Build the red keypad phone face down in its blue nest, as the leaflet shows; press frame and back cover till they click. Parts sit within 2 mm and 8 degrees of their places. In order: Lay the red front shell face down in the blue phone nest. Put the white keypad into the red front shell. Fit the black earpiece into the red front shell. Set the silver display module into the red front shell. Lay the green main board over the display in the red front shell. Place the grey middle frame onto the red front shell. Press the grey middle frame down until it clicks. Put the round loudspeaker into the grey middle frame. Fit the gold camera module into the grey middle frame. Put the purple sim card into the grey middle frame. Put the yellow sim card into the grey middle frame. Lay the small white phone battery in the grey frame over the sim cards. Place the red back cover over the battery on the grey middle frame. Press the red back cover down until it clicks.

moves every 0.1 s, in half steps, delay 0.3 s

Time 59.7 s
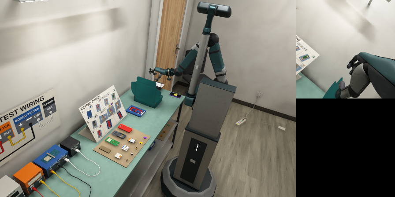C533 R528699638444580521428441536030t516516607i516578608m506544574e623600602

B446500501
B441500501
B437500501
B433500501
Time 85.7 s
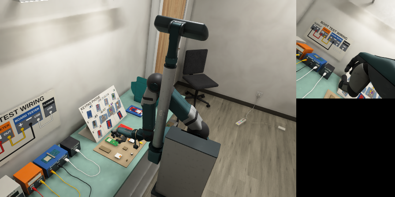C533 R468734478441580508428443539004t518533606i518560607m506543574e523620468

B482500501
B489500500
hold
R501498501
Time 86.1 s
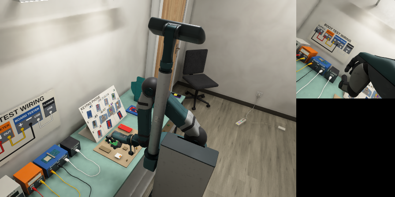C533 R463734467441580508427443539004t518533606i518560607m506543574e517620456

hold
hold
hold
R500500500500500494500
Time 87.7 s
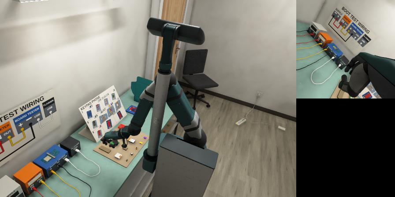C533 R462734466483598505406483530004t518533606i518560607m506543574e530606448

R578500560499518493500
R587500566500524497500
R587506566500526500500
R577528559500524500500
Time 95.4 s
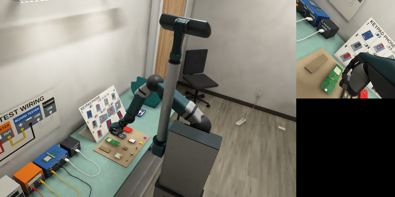C533 R465768527501600501411500546000t518537606i519554607m506545564e524636496

B574499496
B574499495
B575500497
B574500498
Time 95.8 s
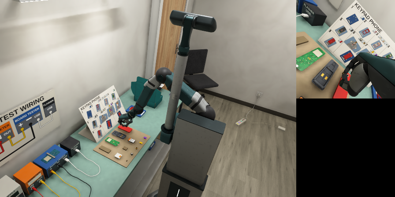C533 R479768554501600501412500547000t518537606i519554607m506545564e537636521

B573500496
B570499495
B567500496
B562500498
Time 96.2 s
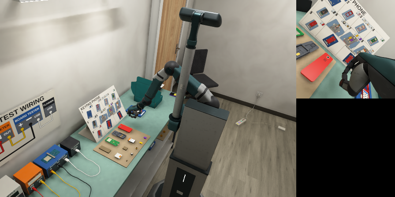C533 R495768583501600501413500548000t518537606i519554607m506545564e552636550

B558500498
B553500497
B547500497
B540500497
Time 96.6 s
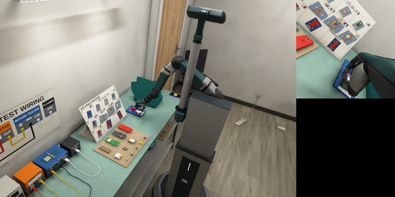C533 R508768609501600501413500549000t518537606i519554607m506545564e566636575

B533500498
B525500499
B518500499
Rt500505497i500499500 B510500499
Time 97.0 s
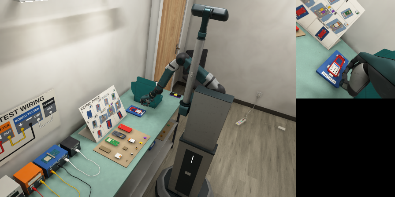C533 R518768626501600501413500550000t518537606i519554607m506545564e576636593

hold
hold
hold
hold
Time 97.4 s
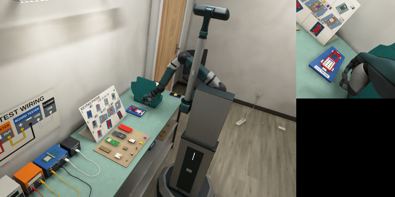C533 R522768633501600501414500550000t518537606i519554608m506545564e581636601

hold
R486502503
R467508504500498500500
R443514508
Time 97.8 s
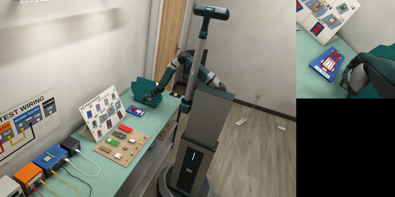C533 R522768632501600501414500550000t518538606i519554608m506545564e581636601

R422518512499496501500
R405522514499496501500
R397524514499496501500
R402526514
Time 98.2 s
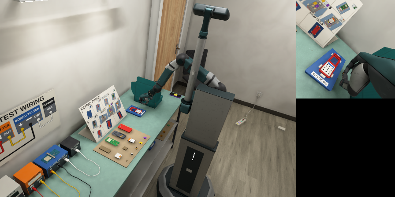C533 R513770634501600500413500549000t518538606i519554608m506545564e578640601

R416530512500498503500
R448534506
R477536503
R494526500
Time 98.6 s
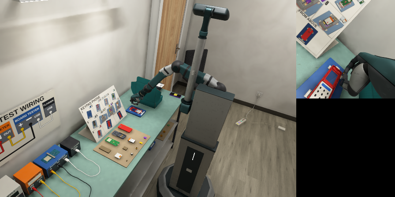C533 R493776637501600499412501547000t517538606i519554608m506545564e572654600

R500514500
R501504499
R501502499
hold
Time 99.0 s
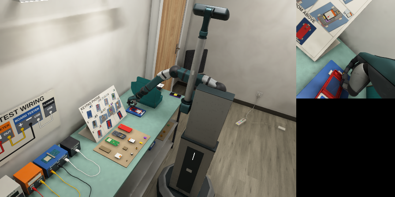C533 R488782637500600499411500546000t517538606i519554608m506545564e569665600

R500500500500500500500
hold
R501506496
R502510490499502501500
R500512492
R500512494
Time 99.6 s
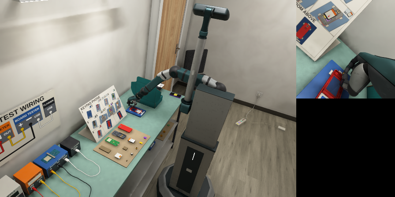C533 R488782637500600499411500546000t517538606i519554608m506545564e569665600

R500510497
hold
R500502500
hold
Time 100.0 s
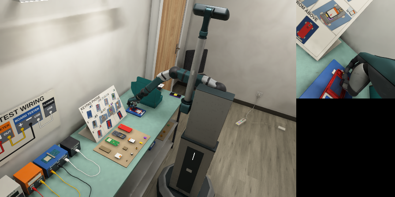C533 R488785636499600498412500547000t517538606i519554608m506545564e569667600

R500500500
hold
hold
Rt500502499i500499500
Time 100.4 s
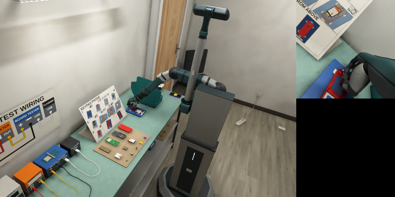C533 R488785636499600498412500547000t517538606i519554608m506545564e569668600

Rt500499500i500499500
Rt500498500i500502500
Rt500495501i499505500
hold
Rt500498500
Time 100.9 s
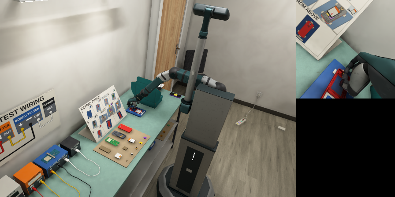C533 R488785636499600498412500547000t517537606i519554608m506545564e569668600

Ri500502500
Ri500502500m500499502
R500496500m500499505
R500488500m500500506
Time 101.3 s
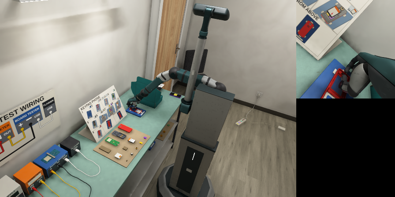C533 R488786636499600498412500547003t517534606i518559608m506545564e569668600

R503480503m500500506
R506474506m500500505
R507474510500502500500
R506474511
R506480509m500500501
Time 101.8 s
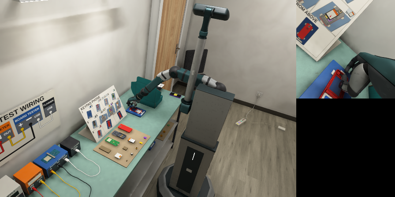C533 R488783636499600499412500547003t517534606i518561608m506544571e569666600

R503486506500502500500
R503492503
R501498501
hold
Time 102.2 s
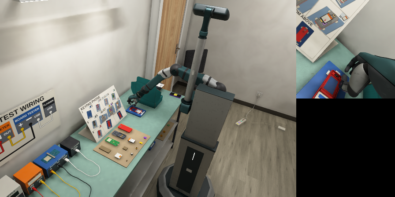C533 R489778638499600499412499548003t517534606i518561608m507543574e570661600

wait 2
Rt504501501i499503503m500500501
Rt524512502i498521510m499500514
Rt541529495i498551508m497529546
Rt543545483i505570493m496581545
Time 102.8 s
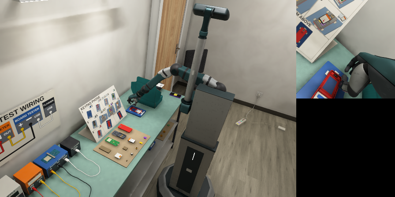C533 R489777638499600498413500548003t517534606i518561608m507543574e570661601

Rt524553470i507560481m499603517
Rt500547468i509534480m501581488
Rt492529478i507513489
Rt494512491i503500500m501508493
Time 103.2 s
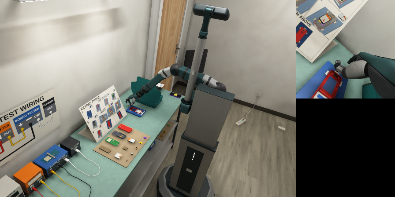C533 R489778638499600498413500548025t563565600i518621614m503590627e570661601

Rt498495504i495477519m499480511
Rt494478513i491445530m499433515
Rt483464514i492419523m501403484
Rt470455504i497430509m502420458
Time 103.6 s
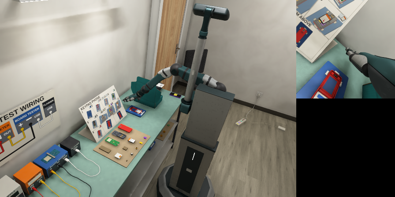C533 R489778638499600498413500548027t560602574i526641600m505647608e570661601

Rt470462495i499459499m503460456
Rt479475495
Rt489490496i500494498m501497492
Rt495497497i501494498m500499494
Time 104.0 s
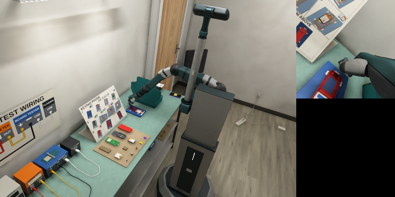C533 R489778638499600498413500548000t538563587i517560628m505547591e570661601

R501504496501498499500t497498498m500500496
R502510487501494499500i500497499
R500512483501494499500t499498499i500499500
R500512486501494499500
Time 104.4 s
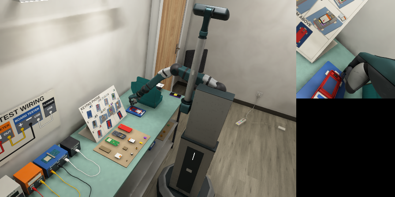C533 R489778638499600498412500548000t522546581i517549625m506543576e570661601

R500512492
R499512496
R499512499
R501512499
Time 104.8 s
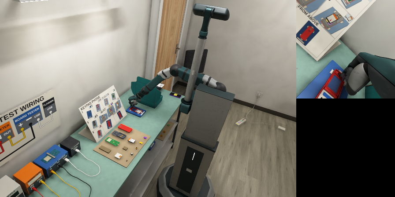C533 R489780635500600500411500545000t521544580i517548625m506543575e570662600

hold
R503512497i500502501
R501512499
Ri499503501
R499512499i499504501
